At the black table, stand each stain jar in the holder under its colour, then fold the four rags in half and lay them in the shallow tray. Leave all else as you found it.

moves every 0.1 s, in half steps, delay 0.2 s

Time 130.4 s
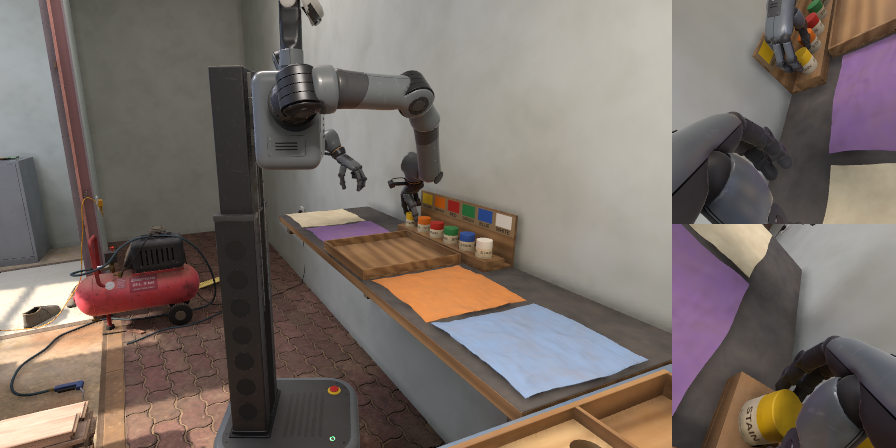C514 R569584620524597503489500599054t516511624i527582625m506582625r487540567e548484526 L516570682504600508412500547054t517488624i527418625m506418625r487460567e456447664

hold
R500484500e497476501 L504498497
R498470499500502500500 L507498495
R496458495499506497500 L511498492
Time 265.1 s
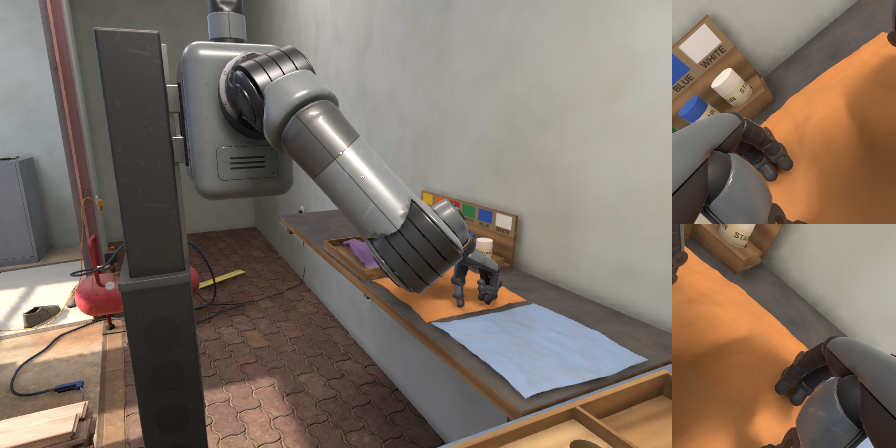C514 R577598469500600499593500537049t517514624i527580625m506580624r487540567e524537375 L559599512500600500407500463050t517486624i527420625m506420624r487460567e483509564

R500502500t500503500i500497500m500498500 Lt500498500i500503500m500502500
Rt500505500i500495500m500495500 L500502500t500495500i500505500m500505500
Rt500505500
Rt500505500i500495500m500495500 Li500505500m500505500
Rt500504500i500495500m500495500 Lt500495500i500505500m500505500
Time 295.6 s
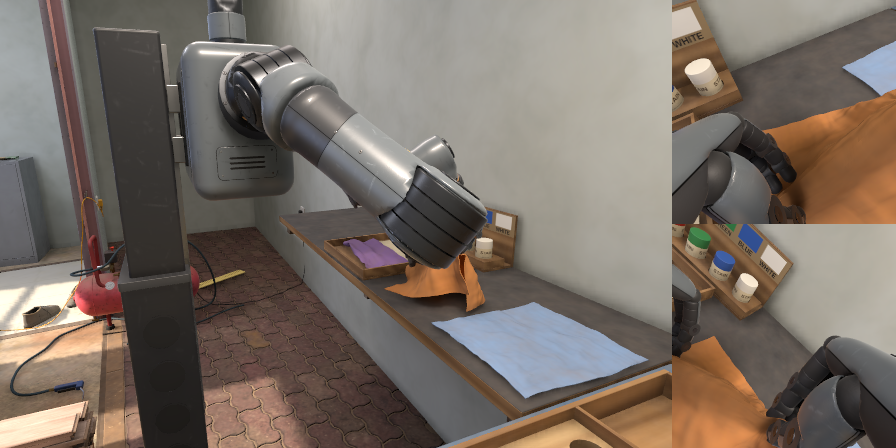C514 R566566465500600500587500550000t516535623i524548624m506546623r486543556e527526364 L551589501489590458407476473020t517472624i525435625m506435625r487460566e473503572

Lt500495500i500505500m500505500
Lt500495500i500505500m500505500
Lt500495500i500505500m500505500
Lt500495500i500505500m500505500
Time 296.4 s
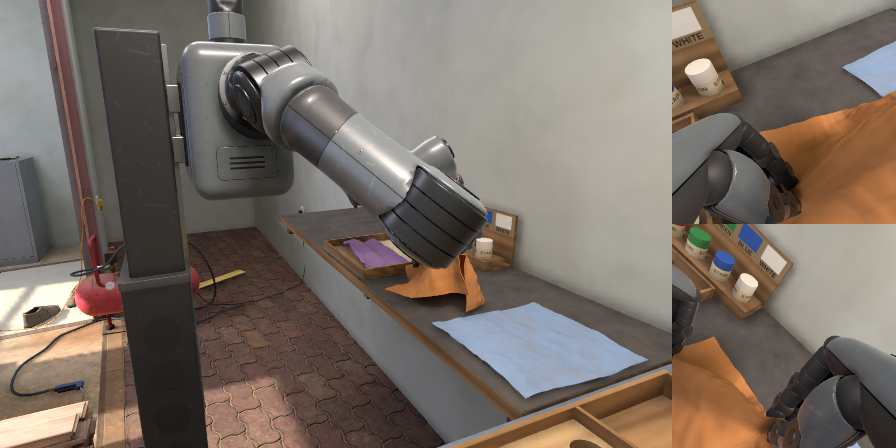C514 R566566465500600500587500550000t516535623i524548624m506546623r486543556e527526364 L551589501489590458407476473000t517462624i524446625m506447625r487460566e473503572

Lt501492497
Lt501484495i499509497m500507496r500500498
Lt502477491i499513495m500511494r500500497
Lt503475491i499514495m500511494
Lr500500497
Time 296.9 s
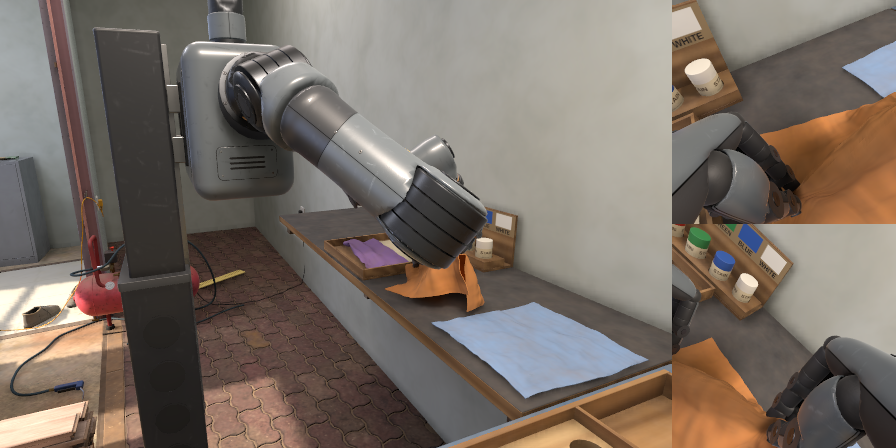C514 R566566465500600500587500550000t516535623i524548624m506546623r486543556e527526364 L551589501489590458407476473000t517461625i524448625m506449625r487460565e473503572

Lt503476490r500500497
Lm500511494
Lt503475490r500500497
hold
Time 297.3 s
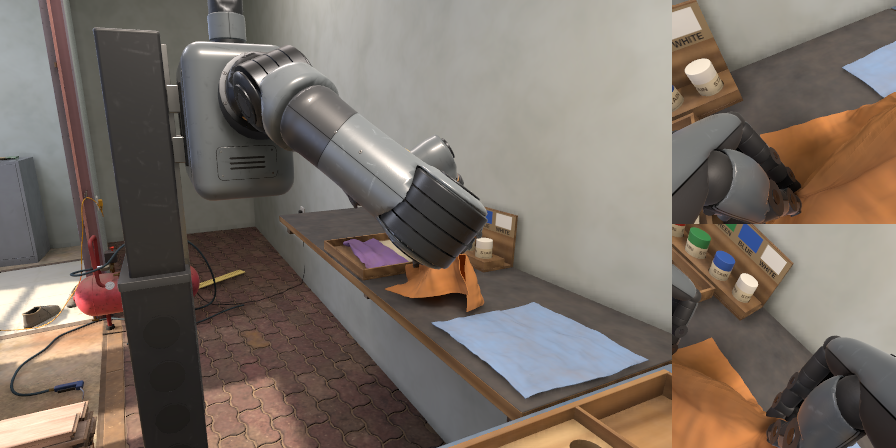C514 R566566465500600500587500550000t516535623i524548624m506546623r486543556e527526364 L551589501489590458407476473000t517461625i524448625m506450625r487460561e473503572

Lr500499497
hold
Lr500499498
Lr500499499
Lr500499499
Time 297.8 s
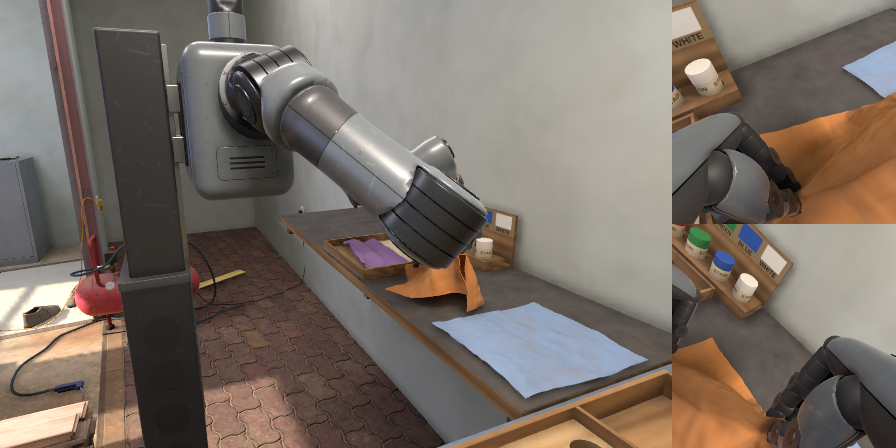C514 R566566465500600500587500550000t516535623i524548624m506546623r486543556e527526364 L551589501489590458407476473000t517461625i524448625m506450625r487459558e473503572

Lr500499499
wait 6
R502494501501500498500 L500490500505502498500
R504488500502502496500 L500478500512502495500
R506482501500504496500 L499468502517500493500e505478503
R506478501501506494500 L498460504520500493500
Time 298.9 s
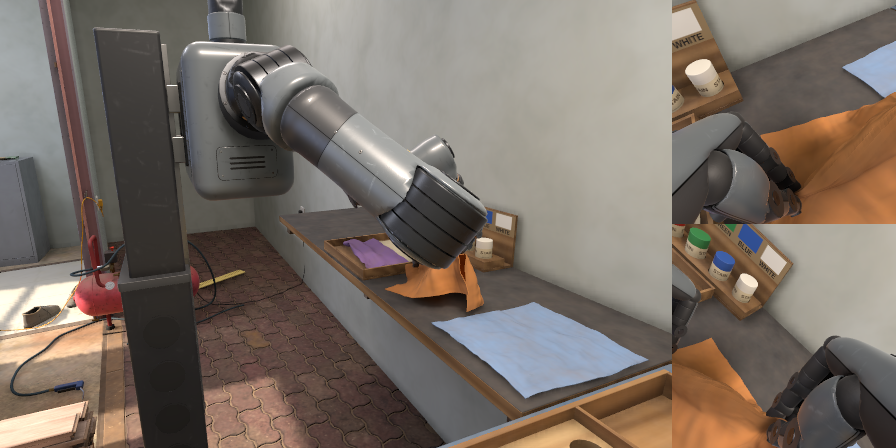C514 R566565466500600500587500550000t516535623i524548624m506546623r486543556e527526364 L551588501489591460406477474000t517461625i524448625m506450625r486457556e473503572

R507478504503504495500 L497456505520502493500
R504480505503502495500 L498458508520502493500
R503480506 L498458508520502493500
R504482509502502496500 L498458508519502494500
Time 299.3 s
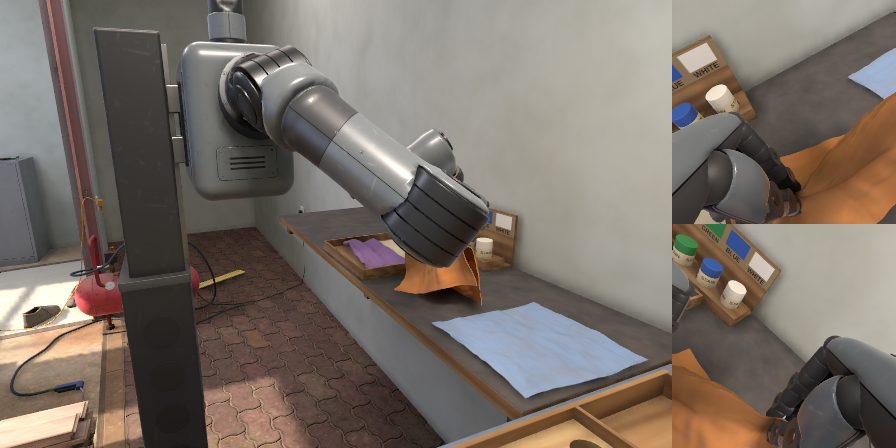C514 R568561466504600501588496547000t516535623i524548624m506546623r486543556e527526365 L551580502494596473405486472000t517461625i524448625m506450625r486457556e474498573

R504484509501502494500e510494508 L499458511517500493500
R501486510501500494500 L498458512516500491500
R499484511502500496500 L498460512515500490500
R498486512502500496500 L499462515514500492500e495476504
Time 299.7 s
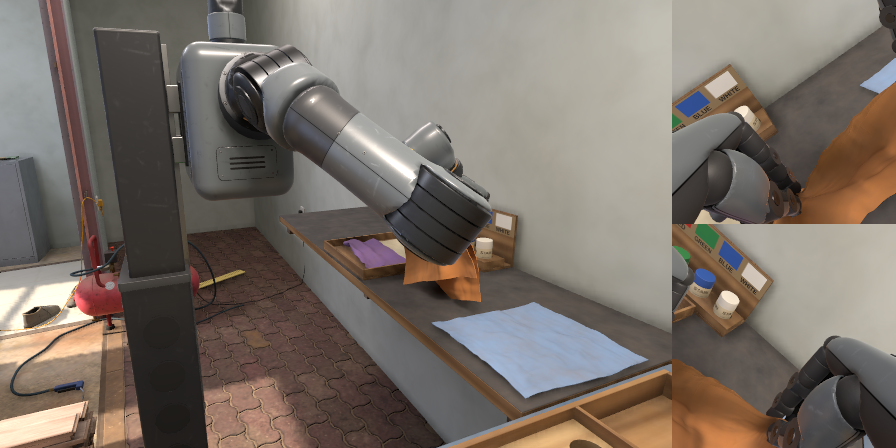C514 R569557468508600503589492545000t516535623i524548624m506546623r486543556e529525366 L551571505499599487404495471000t517462625i524448625m506450625r486457556e474493573

R500488513502500496500 L498460520511500492500e495472504
R500488512502500496500 L497462519511500492500
R498488512502502496500 L498464520511500492500
R497490514502502496500 L497464519509500491500
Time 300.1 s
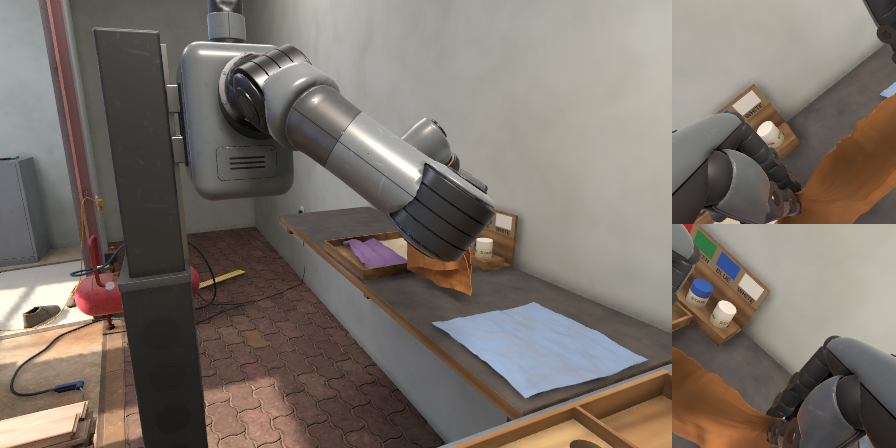C514 R569554470511599504588489545000t516535623i524548624m506546623r486543556e530525368 L551562509506600497404505471000t517462625i524448625m506450625r486457556e473488575

R499492511 L499472515507500495500
R499494506501500498500 L499484511505500496500
L500492504
hold
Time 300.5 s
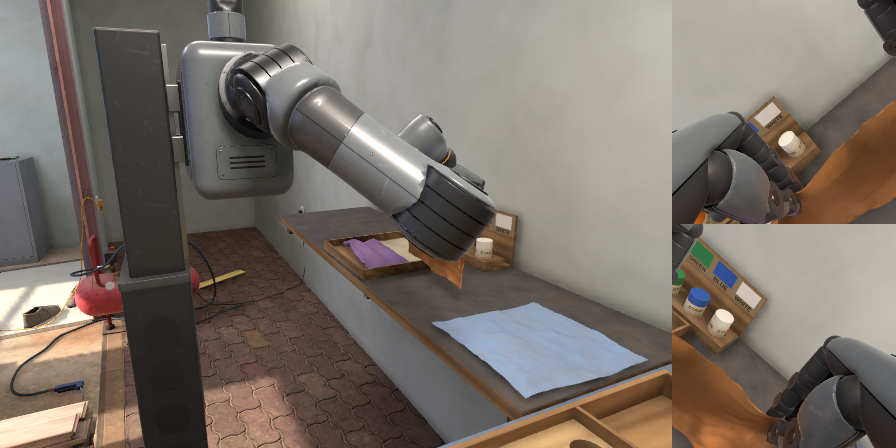C514 R569552473513599505589486544000t516535623i524548624m506546623r486543556e532526371 L550554513512599504405512472000t517462625i524448625m506451625r486457556e470485576

hold
hold
hold
hold
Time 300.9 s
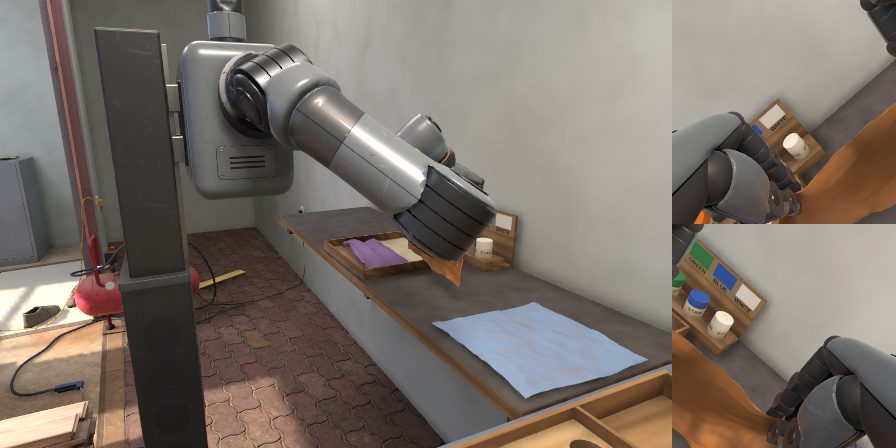C514 R569552473513599505588486544000t516535623i524548624m506546623r486543556e532526371 L550553514513599505405514472000t517462625i524448625m506451625r486457556e469484576

hold
hold
hold
hold
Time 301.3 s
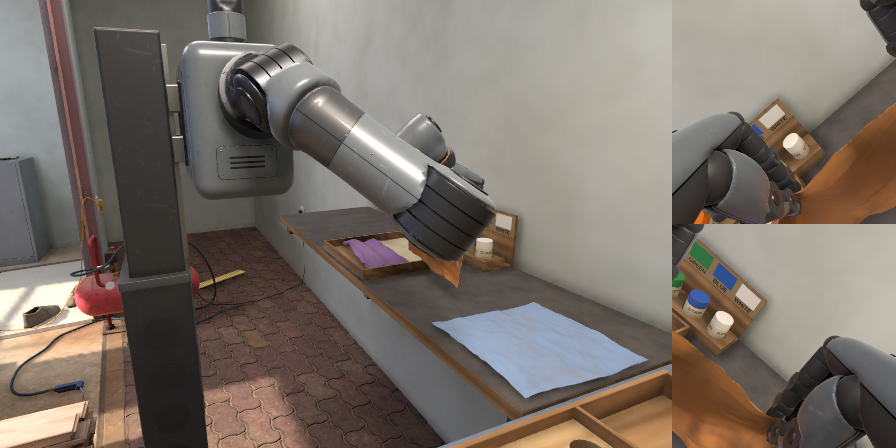C514 R569552473513599505588486544000t516535623i524548624m506546623r486543556e532526371 L550553514513599504405514472000t517462625i524448625m506451625r486457556e469484576

hold
hold
hold
hold
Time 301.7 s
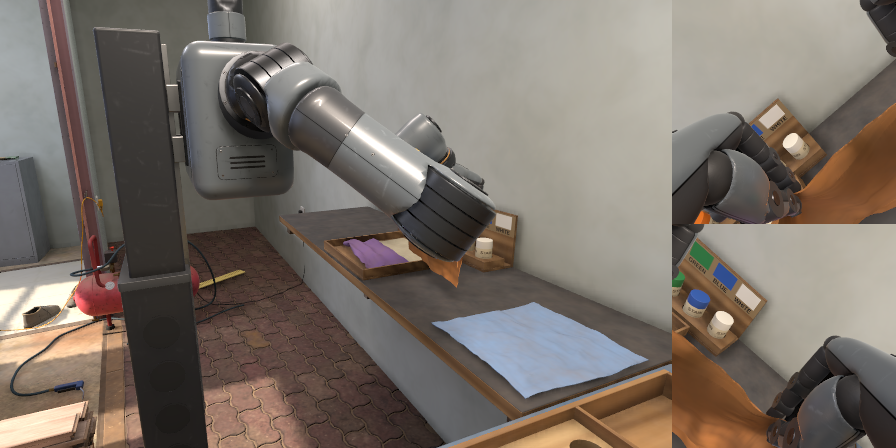C514 R569552473513599505588486544000t516535623i524548624m506546623r486543556e532526371 L550554514513599504405514472000t517462625i524448625m506451625r486457556e469484576

hold
R494500494498500504500 L493500496500500504500
R485500490496500507500 L487500491498500508500
R479500484494500511500 L479498484496500511500
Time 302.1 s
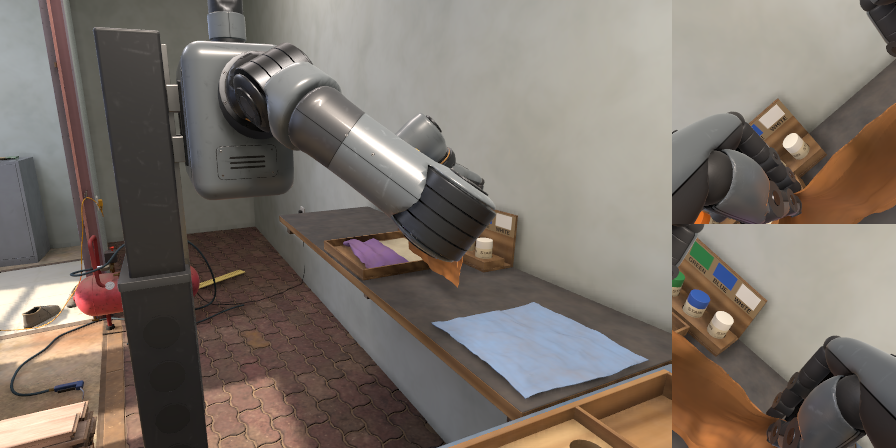C514 R569552473513599505589486544000t516535623i524548624m506546623r486543556e532526371 L550554514513599504405513472000t517462625i524448625m506451625r486457556e469484576

R472500480494500515500 L472500480495498513500
R469500478494500515500 L470500479494498515500
R469500478494500515500 L469500478493500517500e503488499
R470500479493500517500 L470500479493500517500e504486497
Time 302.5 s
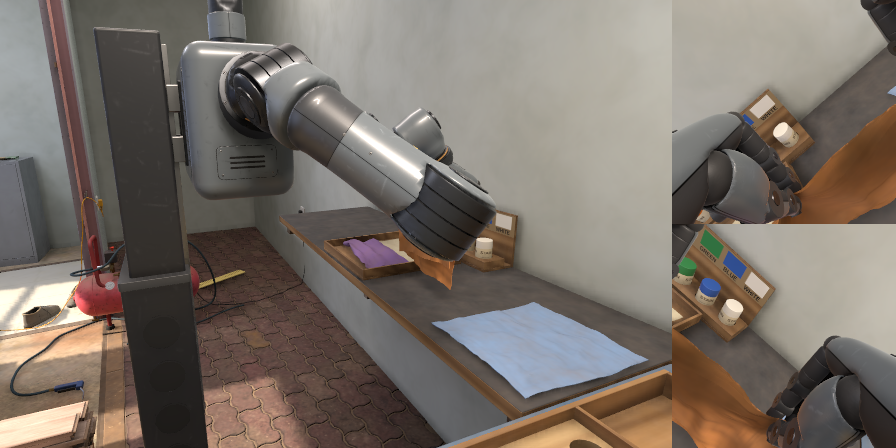C514 R563552469504600501589496545000t516535623i524548624m506546623r486543556e531525369 L545554510504600501404504471000t517462625i524448625m506451625r486457556e470483576

R470498479493500517500e499492490 L470500479494500515500e506488497
R470498479493500517500 L470500479494500515500
R473500478494500515500 L470500479494500515500
R477502483493500512500 L477502483495500513500
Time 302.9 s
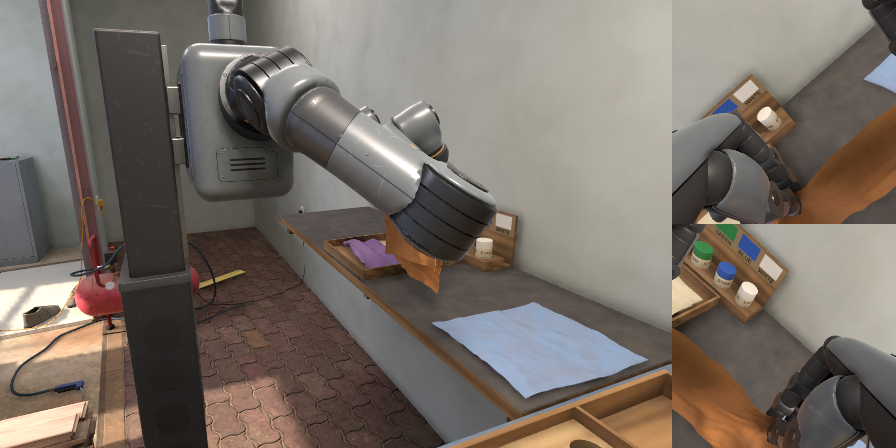C514 R556552465492600497589509545000t516535623i524548624m506547623r486543556e530525367 L538554505492600497405491471000t517462625i524448625m506450625r486457556e470481575

R487500491496500507500e495508502 L487500491498500508500
R495500497498500504500 L495500497500500504500
hold
hold
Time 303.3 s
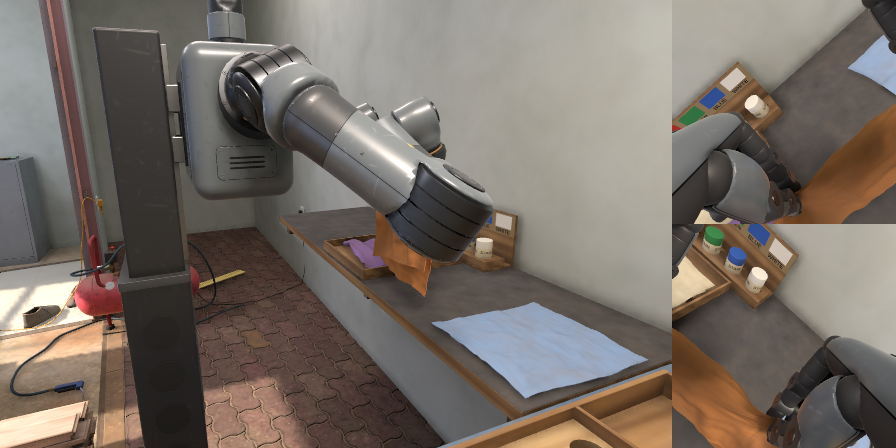C514 R552552461484599494588517544000t516535623i524548624m506547623r486543556e529524366 L533554502484599494406483472000t517461625i524448625m506450625r486457556e472480575

hold
hold
hold
hold
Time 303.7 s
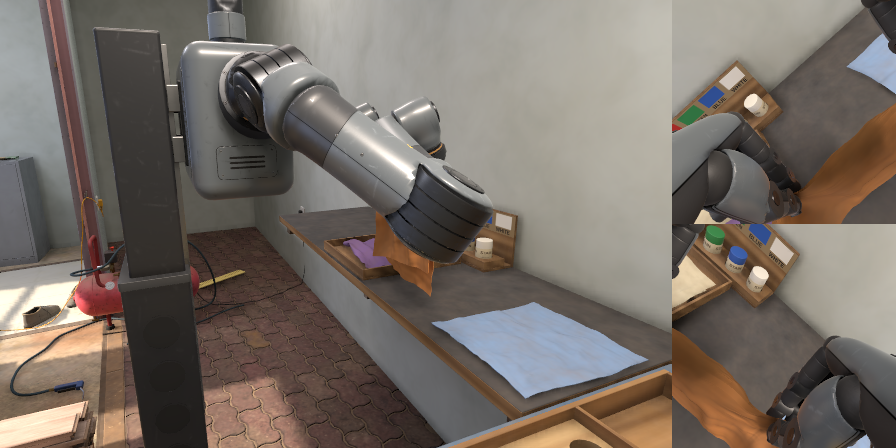C514 R552552461484598493588517544000t516535623i524548624m506547623r486543556e529525366 L533554502483598494406482472000t517461625i524448625m506450625r486457556e472480575

hold
hold
hold
hold
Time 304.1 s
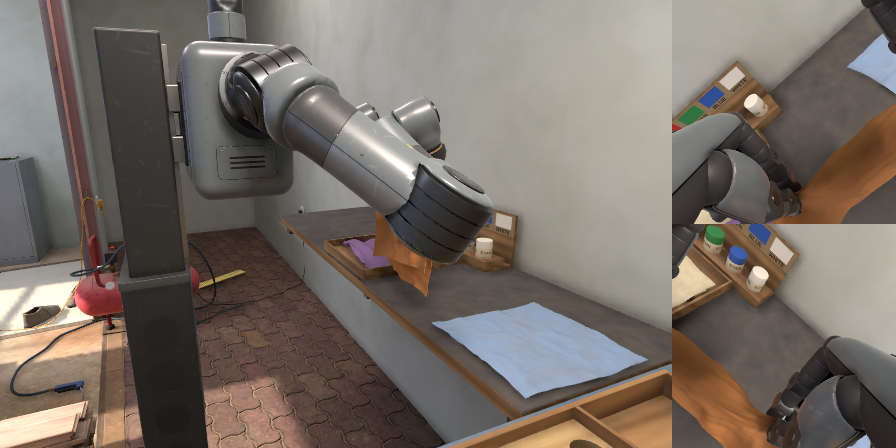C514 R552552461484599493588517544000t516535623i524548624m506547623r486543556e529525366 L533554502483598494406482472000t517461625i524448625m506450625r486457556e472480575

hold
hold
hold
hold
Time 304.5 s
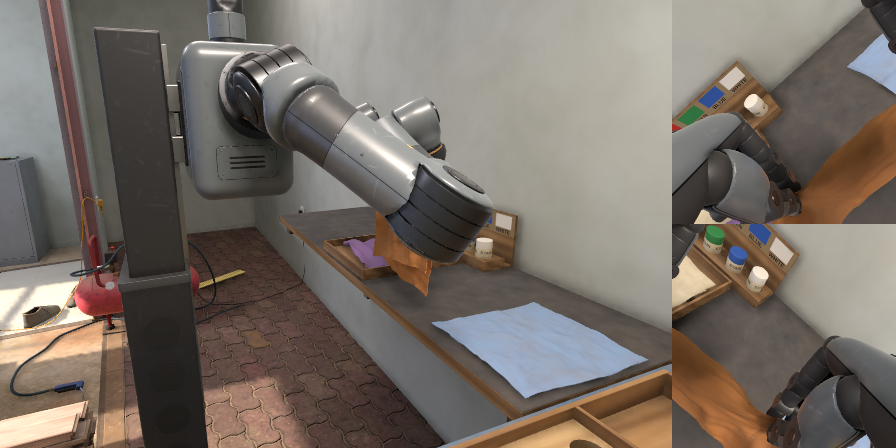C514 R552552461484599493588517544000t516535623i524548624m506547623r486543556e529525366 L533554502483598494406482472000t517461625i524448625m506450625r486457556e472480575

hold
hold
hold
hold
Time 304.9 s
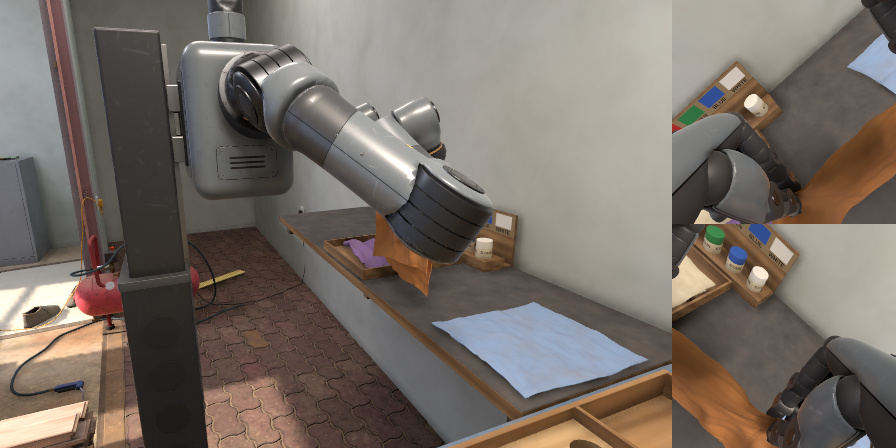C514 R552552461484599493588517544000t516535623i524548624m506547623r486543556e529525366 L533554502483598494406482472000t517461625i524448625m506450625r486457556e472480575

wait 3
R496506498 L497506496
R495514497501500503500 L496514495499500502500
R494522494500500504500 L496522495498500504500
R496528495497500505500 L496528495497500505500
R499532497496500507500 L499532497497500505500
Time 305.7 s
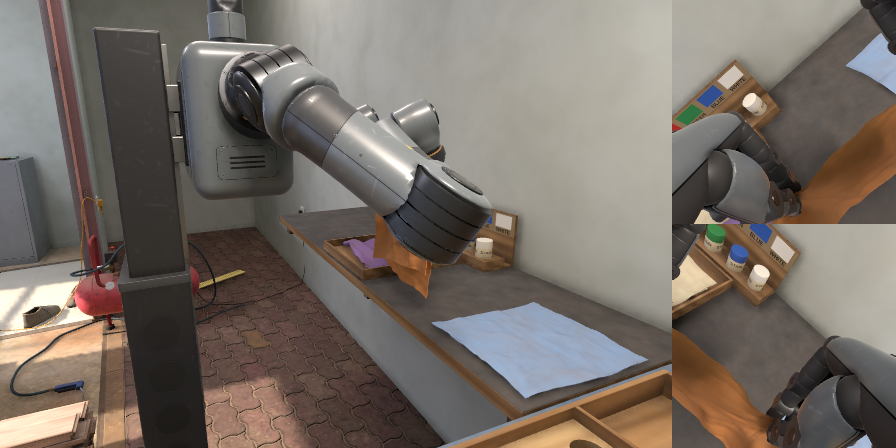C514 R551553461483598493588518544000t516535623i524548624m506547623r486543556e528525365 L533555502483598494406482472000t517461625i524448625m506450625r486457556e472481575

R502532501498500508500 L504532500497502505500
R511528504 L511530504497502505500
R519524506498500504500 L519524508498500504500
R524520511498500504500 L524520511498500504500
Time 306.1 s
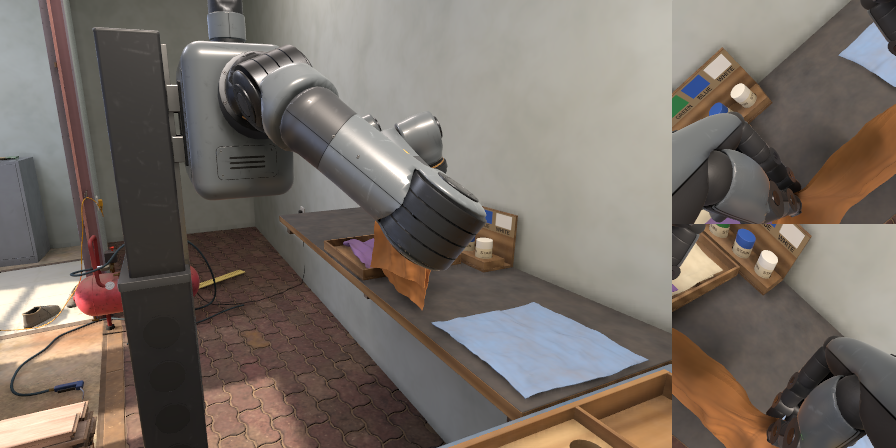C514 R551560460479597491587523544000t516535622i524548624m506547623r486543556e527527365 L532562501479597492407477473000t517461625i524448625m506450625r486457556e474485574

R526518512500500504500 L526516512498500504500e511500497
R526518510 L526516510e515500494
R525518509499500502500 L526518510499498502500
R522520510498500504500 L525520509498498504500
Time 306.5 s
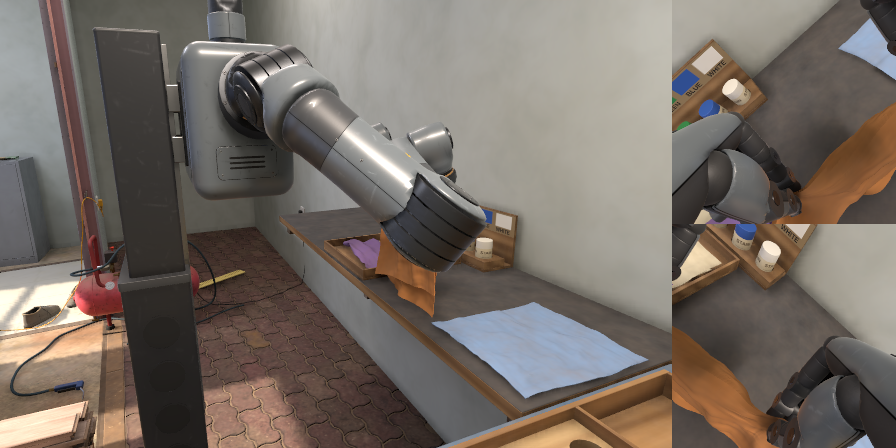C514 R555565462475596490586526544000t516535622i524548624m506547623r486543556e528528368 L537567503476597490407474473000t517461625i524448625m506450625r486457556e476486573

R522520510498500504500 L522522510498500504500
R522522510499500502500 L522522510498500504500
R523524508499500502500 L520522509498500504500
R521524507498500504500 L520522509
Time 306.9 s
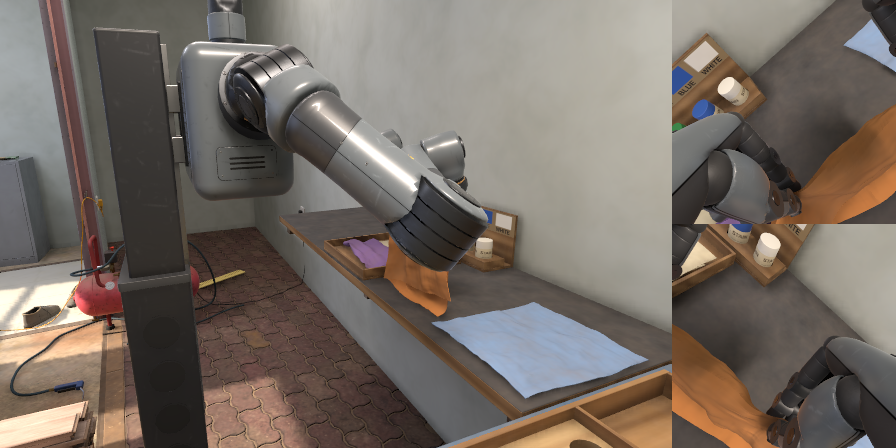C514 R561569464473596489585529543000t516535622i524548624m506547623r486543556e530529371 L543571505473596489408471473000t517461625i524448625m506450625r486457556e478488572

R520522509 L520524509499500502500
R520522509501500503500 L521524507498500504500
R521524507499500502500 L520522509
R523524508499500502500 L523522508499500502500
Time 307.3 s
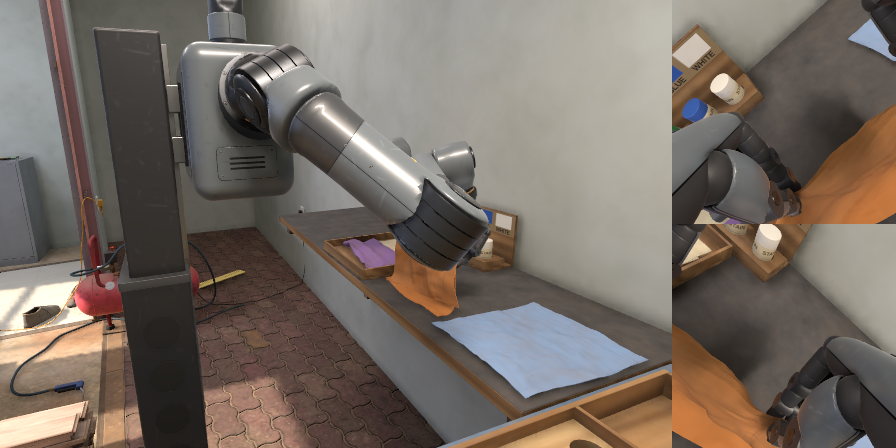C514 R565574466471595488585531543000t516535622i524548624m506547623r486543556e531530375 L547576507471595488409469473000t517461625i524448625m506450625r486457556e481491570

R522522510499500502500 L522524510
R520522509499500502500 L520522509
R520522509 L519522508499500502500
R515516506 L517516507
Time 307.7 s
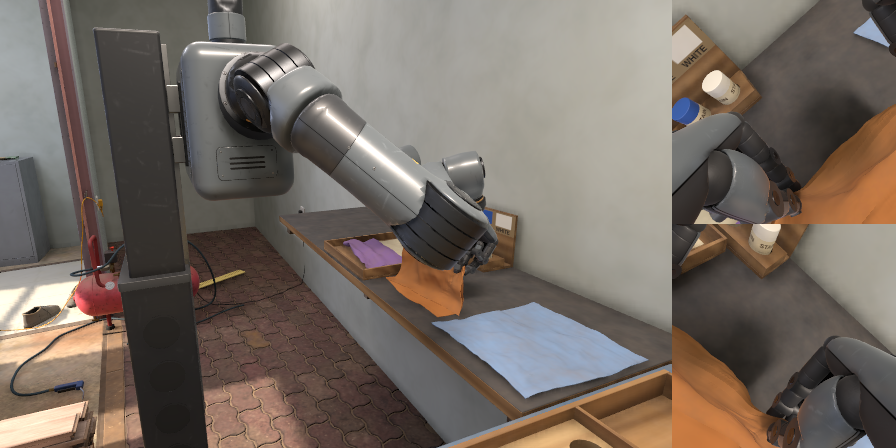C514 R570580468469594487584533543000t516535622i524548624m506547623r486543556e532531378 L552581509469594487409467474000t517461625i524448625m506450625r486457556e483493568

R510508503 L511508504
L504502502
R500500500
L498500499
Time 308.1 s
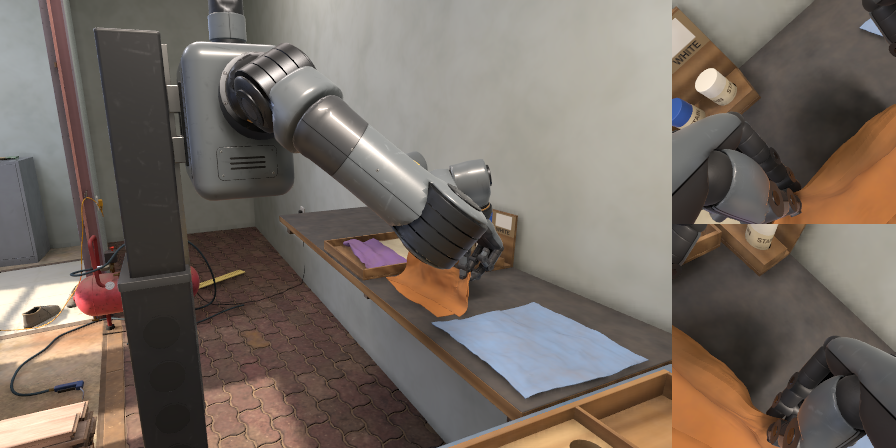C514 R574583470468594487584534543000t516535622i524548624m506547623r486543556e533532381 L555585510468594487410466474000t517461625i524448625m506450625r486457556e485496566

hold
R498498499 L498498499
R492490498 L493490496501500498500e498486504
R485478494502500496500 L485476494503500495500
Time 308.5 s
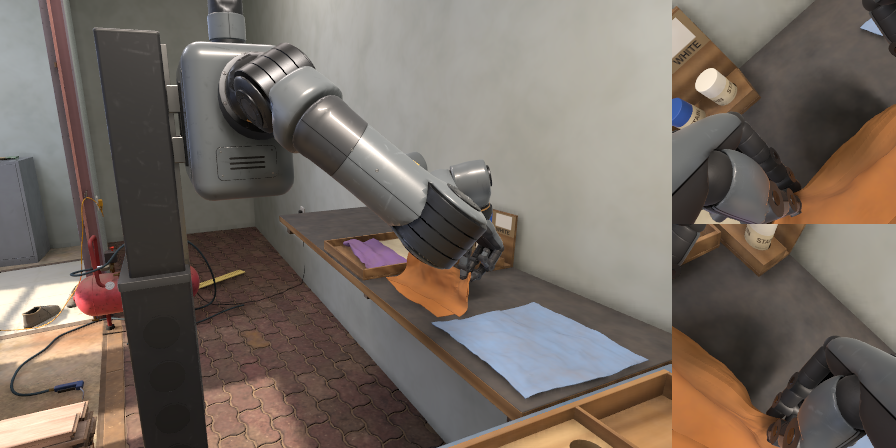C514 R574583470469594487584534543000t516535622i524548624m506547623r486543556e533532381 L555585510468594487410466474000t517461625i524448625m506450625r486457556e485496566

R476462489503500495500 L475460491504500493500
R468450487504502493500 L468452487504500493500
R467446489502502492500 L467446489504500493500
R472444489502500492500e501482478 L471444491504500493500
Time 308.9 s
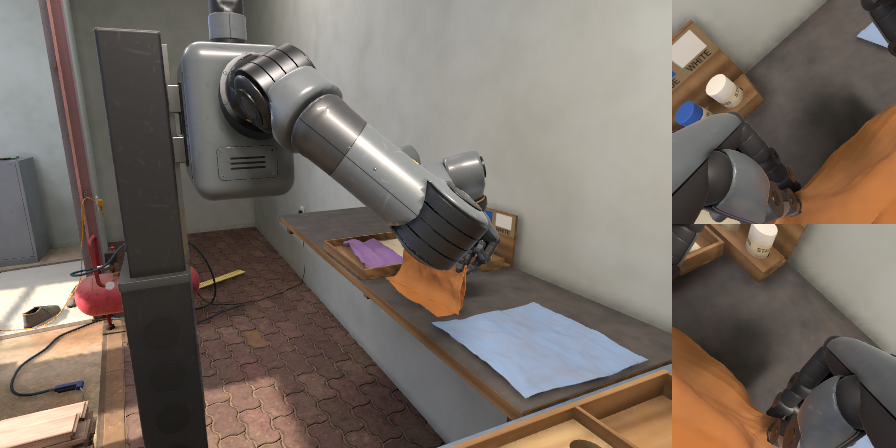C514 R570577468471595489585530543000t516535622i524548624m506547623r486543556e532531378 L551579509472595489408470473000t517461625i524448625m506450625r486457556e483492568

R473446492503500495500 L473444492502500492500
R473446495503500495500 L474446493501500494500
R477444501501500494500 L478444499503500495500
R482442508501500494500 L482442508503500495500e475462512
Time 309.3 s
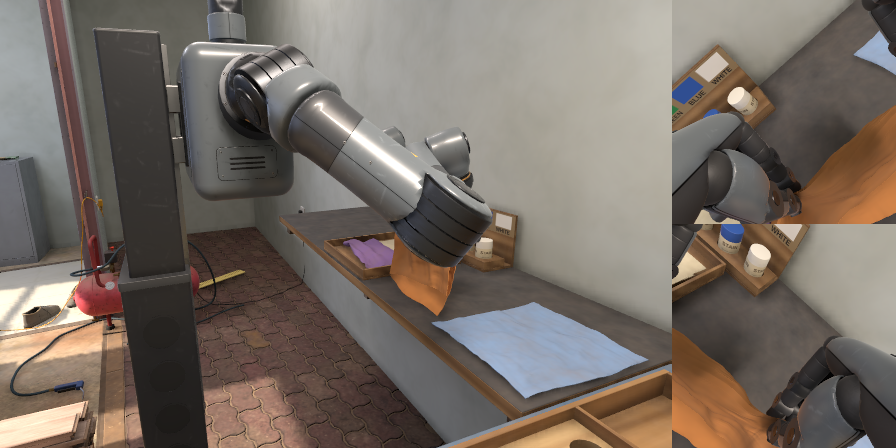C514 R564565466477597492587524543000t516535622i524548624m506547623r486543556e531528372 L545567507478597491407477472000t517461625i524448625m506450625r486457556e478487572

R487448525502500496500 L484450525502500496500
R487458541501500498500 L485458540502500496500
R484468550499500497500 L485468549
R484474555 L484474555501500498500
